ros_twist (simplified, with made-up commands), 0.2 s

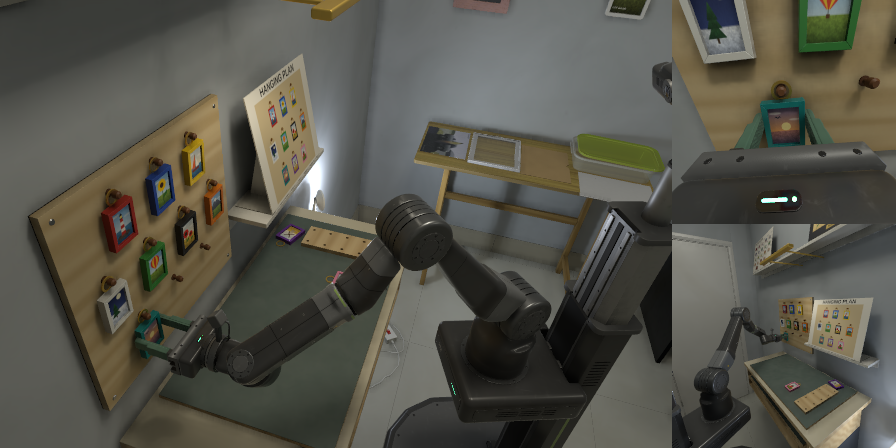R 834 82 211, 92 -39 1, -39 -92 0, 57. Base. Camera 574 741 953, -10 -80 -59, -100 8 6

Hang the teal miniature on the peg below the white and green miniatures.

twist: {linear: {x: 0.002, y: 0.001, z: -0.015}, angular: {x: 0.00, y: 0.00, z: 0.00}}
gripper: {position: 0.047}
cmd_vel: {linear: {x: 0.000, y: 0.000}, angular: {z: 0.00}}
